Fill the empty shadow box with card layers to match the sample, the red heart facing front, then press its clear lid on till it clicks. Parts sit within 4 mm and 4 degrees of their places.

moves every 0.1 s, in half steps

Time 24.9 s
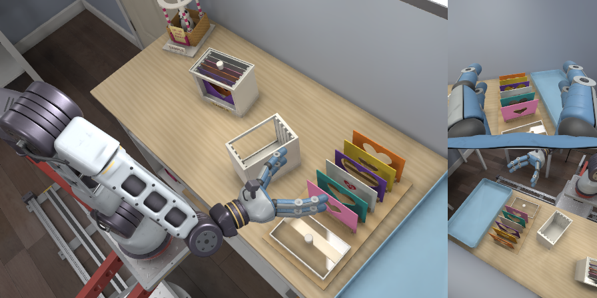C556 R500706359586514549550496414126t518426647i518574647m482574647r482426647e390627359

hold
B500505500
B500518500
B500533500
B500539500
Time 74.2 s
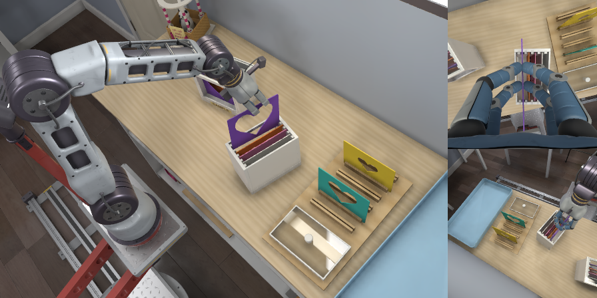C556 R476724431528595516550500413000t518493646i518506646m482508647r482493647e381628380

hold
R497518498501500498500
R492538497503500495500
R487562493505500493500
R487574493505500493500
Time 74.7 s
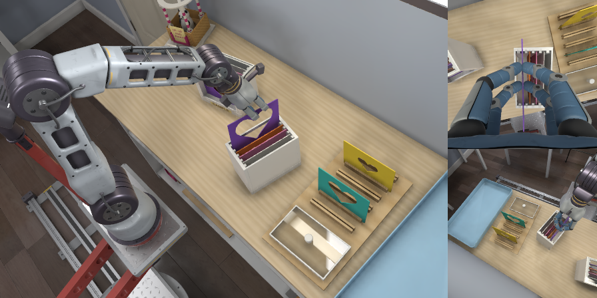C556 R475731430531593518550500413000t518493646i518506646m482508647r482493647e381628380

R490584493502500494500
R493582495
R496568499501500498500
R497552500
R500530500
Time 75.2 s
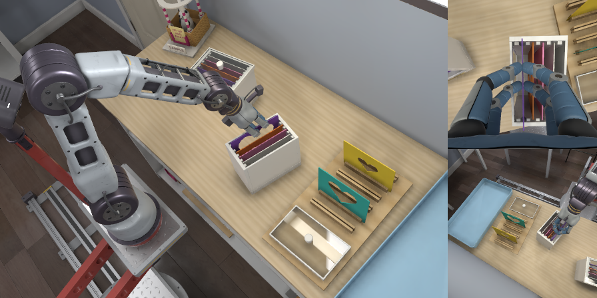C556 R473749429534592519550500413000t518493646i518506646m482508647r482493647e389629384

R500516500
R500506500t500501499i500499499m500497498r500503498
Rt500498500i500502500m500500499r500499499
Rt500497501i500504501m500502500r500497500
Rt500497501m500502500r500497500
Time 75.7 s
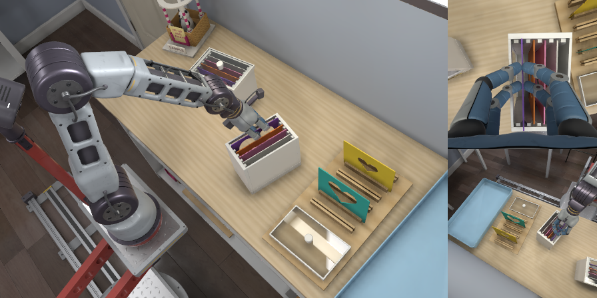C556 R473751429534592519550500413000t518491646i518508646m482509646r482492646e391629385

Rm500502501r500497501
Rm500501500r500499500
hold
hold
R500478500t500497500i500503500m500503500r500497500
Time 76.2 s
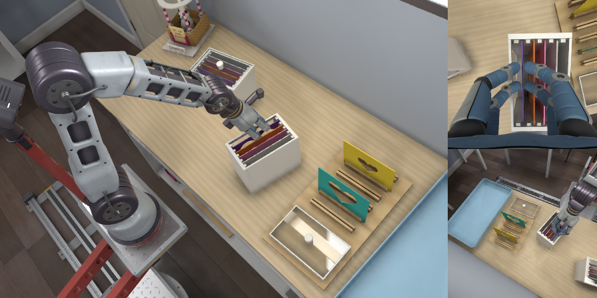C556 R473751429534592519550500413004t518490647i518510647m482510646r482490647e390629385

R502456494500502500500t500493500i500507500m500507500r500493500
R509450470502512501500t500490500i500510500m500510500r500490500
R519462442500522503500t500489500i500512500m500511500r500489500
R527476421501532506500t500490500i500511500m500511500r500489500
R529490410500538507500m500507500r500493500
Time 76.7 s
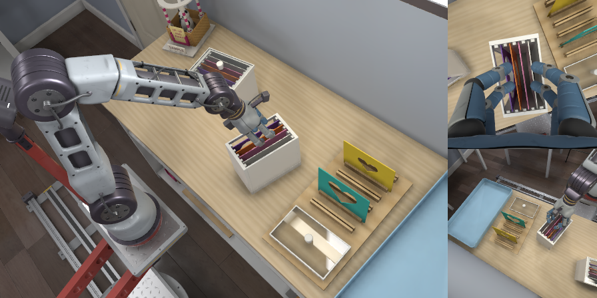C556 R476742419534593515538501407029t518477647i518522647m482522646r482478647e384628381

R532500407500540507500
R529502410500540507500
R529500418500540507500
R527500421500540507500
R526500423499540504500
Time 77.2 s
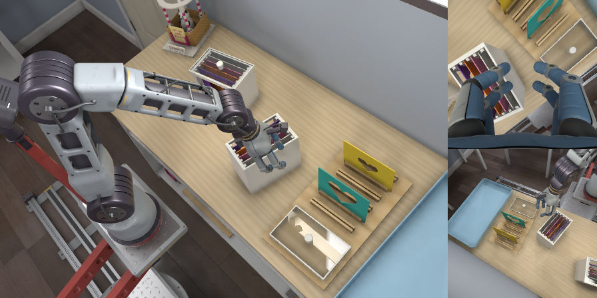C556 R485742395531595504500504400036t518474647i518526647m482526646r482474647e388628378

R526500423499540504500
R526500425500540507500
R527500424500540507500
R526504423500538507500
R526512423500538507500
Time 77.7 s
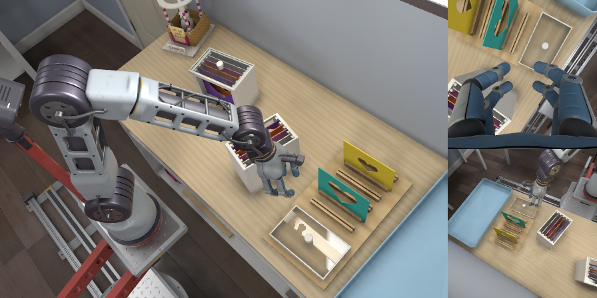C556 R491742375525597495465504406036t518474647i518526647m482526646r482474647e395630376

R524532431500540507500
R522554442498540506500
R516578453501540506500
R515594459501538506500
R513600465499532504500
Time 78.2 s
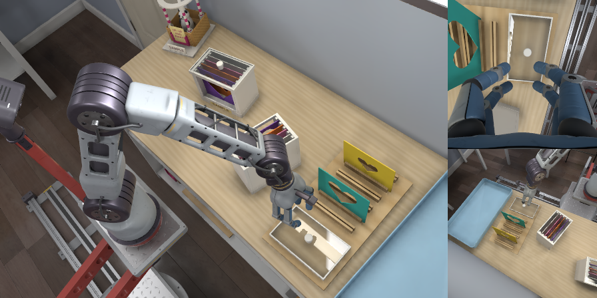C556 R496760361516598488435501424036t518474647i518526647m482526646r482474647e412635373

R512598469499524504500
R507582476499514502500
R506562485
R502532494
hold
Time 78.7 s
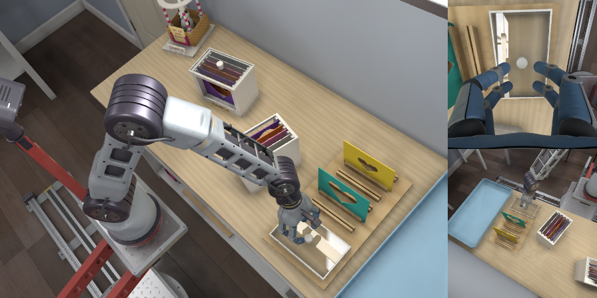C556 R497776357513598486429500429036t518474647i518526647m482526646r482474647e427643370

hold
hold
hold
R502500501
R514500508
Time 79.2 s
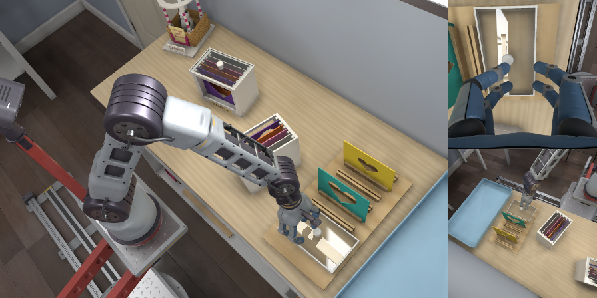C556 R497776357514598486429500429036t518474647i518526647m482526646r482474647e427643370

R528500515
R538500520
R533500519
R522502511
hold
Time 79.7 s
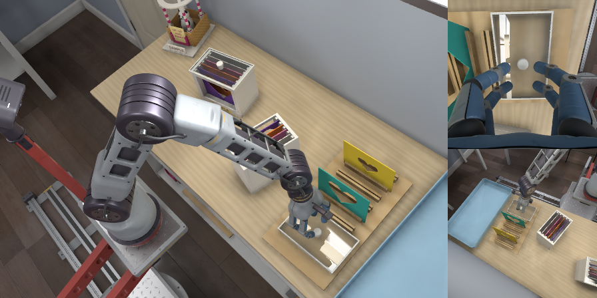C556 R504776361513598486429500429036t518474647i518526647m482526646r482474647e431646372

R500500500
hold
R500502500
R500512500
R498524499
R498536499
R500540500
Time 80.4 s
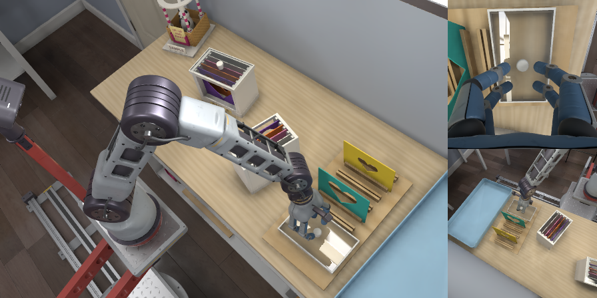C556 R504779360514598486429500429036t518474647i518526647m482526646r482474647e433648372

R500532500
R500522500
R500510500
hold
hold
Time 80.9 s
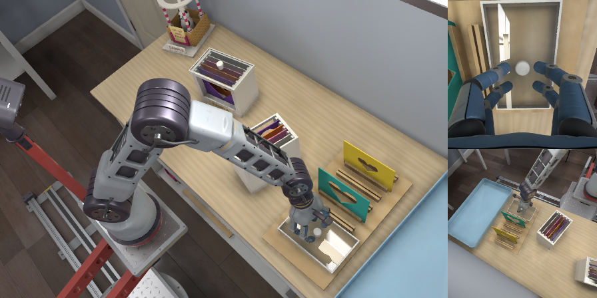C556 R504785361514598486429500429036t518474647i518526647m482526646r482474647e437650372

Rt500502500i500498500m500499500r500502500
Rt500506500i500495500m500495500r500505500
Rt500509500i500491500m500492500r500509500
Rt500511500i500489500m500489500r500511500
Rt500506500i500495500m500495500r500505500
Rt500504500m500495500r500505500
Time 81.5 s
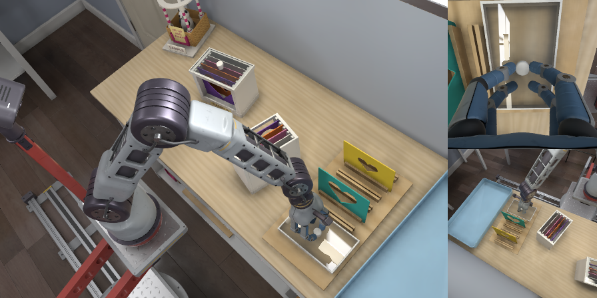C556 R504785361514598486429500429019t518483647i518518647m482516646r482484647e437650372

R500502500t500505498i500492497m500495498r500505498
Rt500513494i500481492m500485493r500516493
R500498500t500519491i500471486m500476488r500524487
R500482500t500525487i500463480m500472484r500529483
R500462500t500525487i500463479r500523486
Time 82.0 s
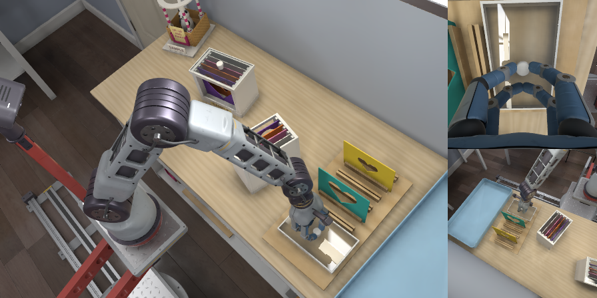C556 R504784361513598486429500429015t518485646i518517646m482506642r482495642e436649372

R500434500t500526487i500463479m500477487r500524486
R500414500
R500396500500488500500
R500390500500474500500
R498394503500466500500
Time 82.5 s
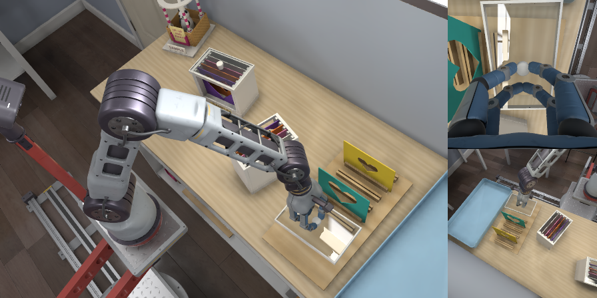C556 R504762361515598487435500424015t518486646i518516646m482506642r482496642e422640372

R494406508502462501500
R486420520502460501500
R480432532500460500500
R471450548500462500500
R468468556500462500500
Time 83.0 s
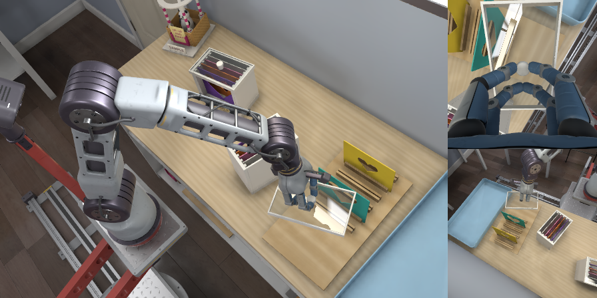C556 R500743367518598493465500406015t518486646i518516646m482506642r482496642e407633374

R464484560500460500500
R464492560500460500500
R461496561500460500500
R461498561500460500500
R462500564500460500500
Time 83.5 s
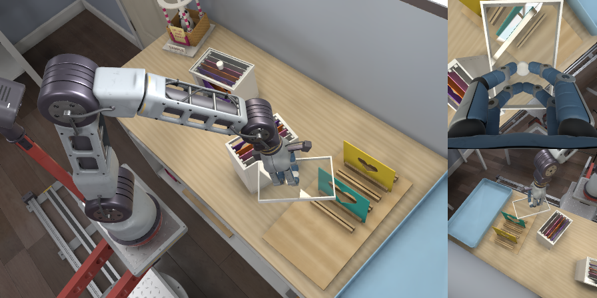C556 R491740383520598500499500400015t518486646i518516646m482506642r482496642e397630377

R461502565502462501500
R460500567502462501500
R457500570502460501500
R454502575500460500500
R453502580500462500500
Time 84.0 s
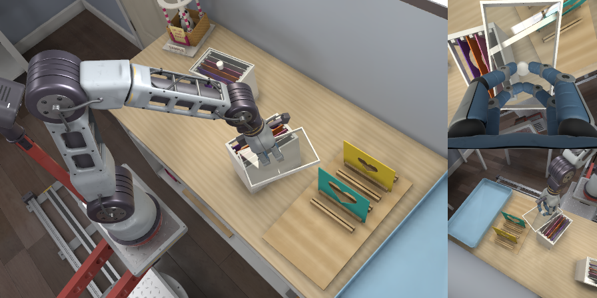C556 R480741401518598506533500406015t518486646i518516646m482506642r482496642e391629379

R452504581500470500500
R454504578502478501500
R463510559502486501500
R477514540
R490510517
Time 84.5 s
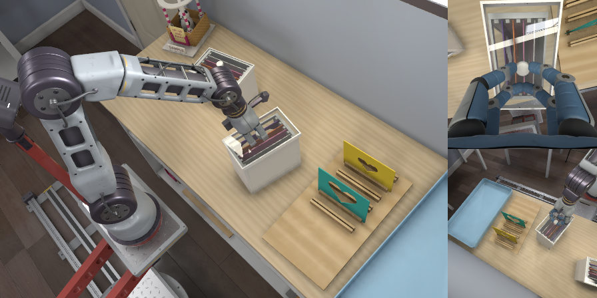C556 R470743418517598509550500413015t518486646i518516646m482506642r482496642e387628382

R497504505
hold
R500500500
hold
R502504501
R502508501499500502500
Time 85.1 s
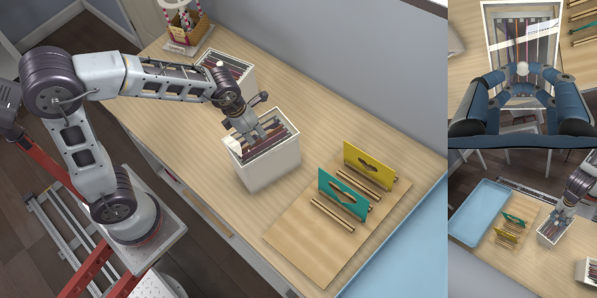C556 R470744418517598510549500413015t518486646i518516646m482506642r482496642e388629382

R502512501
R502512501
R500512500
R499512502
R498510499
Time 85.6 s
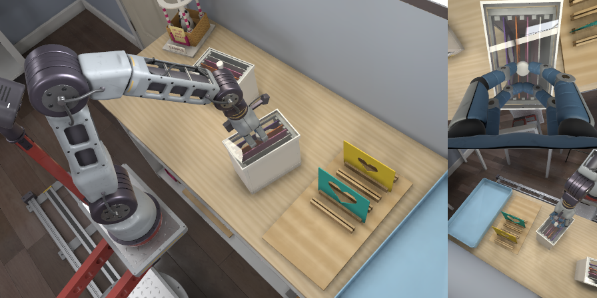C556 R470747419516598509549500413015t518486646i518516646m482506642r482496642e390629383

R500510500
R500510500
hold
R500502500
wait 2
R500504500
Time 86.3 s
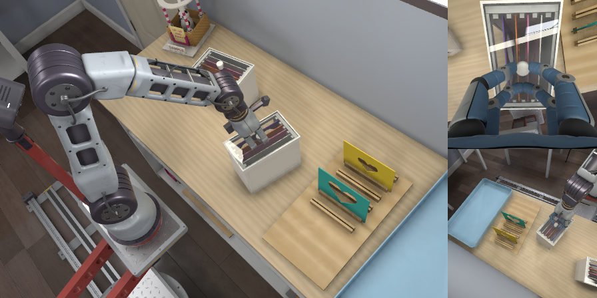C556 R470749419516598509549500413015t518486646i518516646m482506642r482496642e391629384

R500510500
R500514500
R500518500
R498520499
R498524499
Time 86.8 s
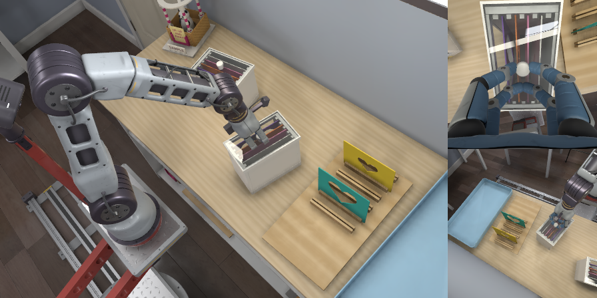C556 R470750419517598510549500413015t518486646i518517646m482506642r482496642e391629384

R498526499
R498526499
hold
hold
R500516500
R500508500
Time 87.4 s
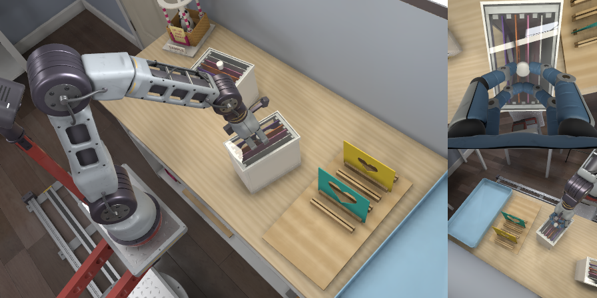C556 R470750419518598510549500413015t519486646i518517646m482506642r482496642e391629384

R500502500
R500498500t500520491i500471487m500482490r500518490
R500498500t500507497i500489496m500493497r500507497
Rt500500499i500499500m500500501r500500501
Rt500499500i500500499m500501500r500499500
Ri500500499
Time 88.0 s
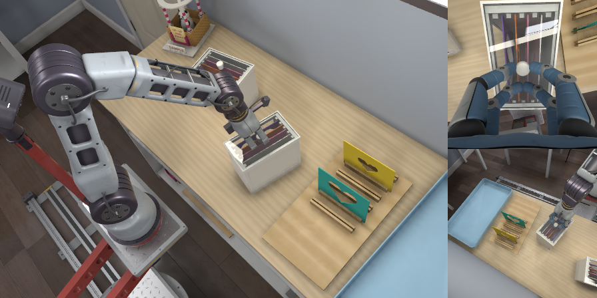C556 R470749419516598509549500413019t518484646i518519646m482507643r482494644e391629384

Rt500500499i500500499m500500499r500500499
Rt500498500i500502500m500502500r500498500
Rt500493499i500507500m500509501r500490501
Rt500492500i500509500m500513502r500486502
Rt500495501i500506501m500512503r500487503
Ri500501500m500509502r500491502
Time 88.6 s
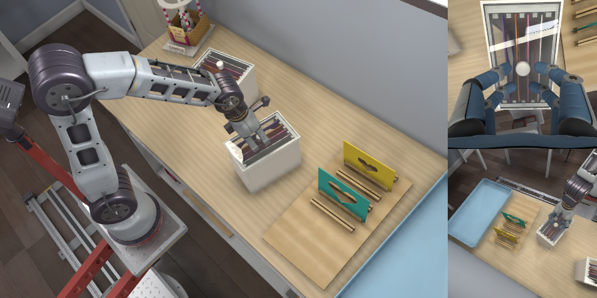C556 R470749419516598509549500413035t518476647i518527646m482520645r482480645e392629384

Ri500498500r500495501
R500498500t500498500i500499500m500505501r500495501
R500482500t500495500i500503501m500507501r500493501
R498460499501500498500t500491499i500507500m500510500r500490500
R490436493503500495500t500490500i500510500m500511500r500489500
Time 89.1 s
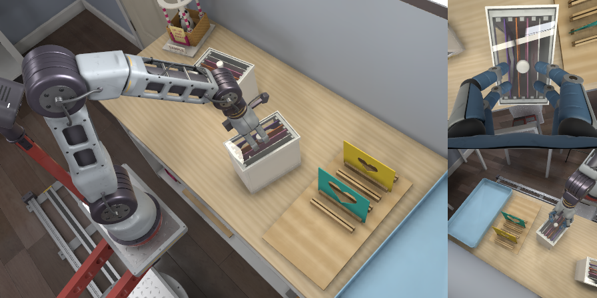C556 R470744419517598510549500413044t518470647i518529647m482529646r482471647e389629383

R481422489506500492500t500489500i500512500m500512500r500488500
R467418481509500484500t500492500r500491500
R457424477511500478500
R459436475512500479500
R468454482508500486500
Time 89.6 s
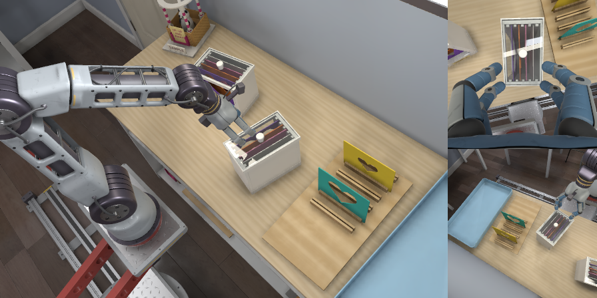C556 R462725414531593518550500413063t518460647i518539647m482539647r482461646e364627372

R483474490m500501500
R494490498501500498500
hold
hold
hold
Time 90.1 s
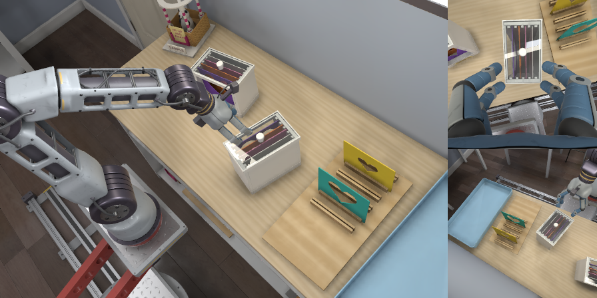C556 R460723413533593519549500413063t518460647i518539647m482540646r482460646e359628370

hold
hold
hold
hold
hold
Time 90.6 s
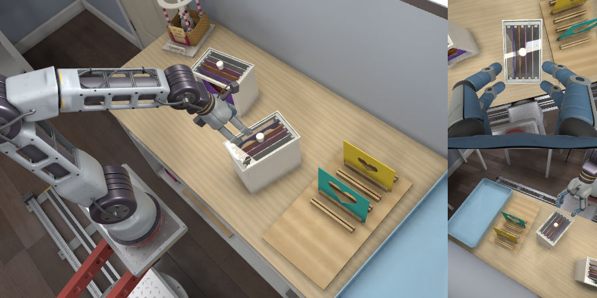C556 R460723413533593519549500413063t518460647i518539647m482540646r482460646e359628370

done
